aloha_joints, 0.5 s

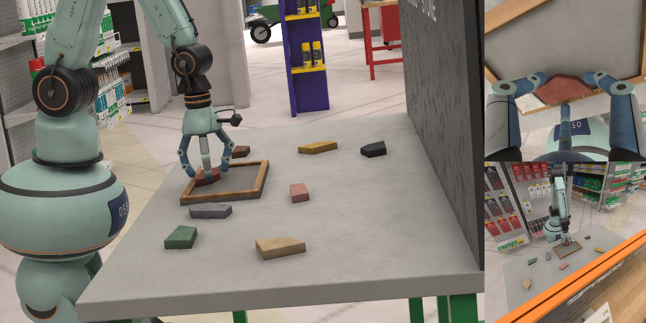R joints 12 10 138 4 22 125, 290 -68 35, 1 -1 -100, -77 -63 0, 68, tips 0 -41 146, 35 20 147, -38 22 147. Torso joints 255. Base. Camera 621 -1813 485, -14 96 -24, 99 11 -13
[0.212, 0.176, 2.416, 0.071, 0.391, 2.182, 0.48, 0.000, -0.041, 0.146, 0.035, 0.020, 0.147, -0.038, 0.022, 0.147, 0.255, 0.000, 0.000, 0.000]

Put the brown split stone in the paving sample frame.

[0.046, 0.114, 2.401, 0.017, 0.465, 2.255, 0.44, 0.000, -0.040, 0.147, 0.034, 0.020, 0.147, -0.035, 0.020, 0.147, 0.255, 0.000, 0.000, 0.000]
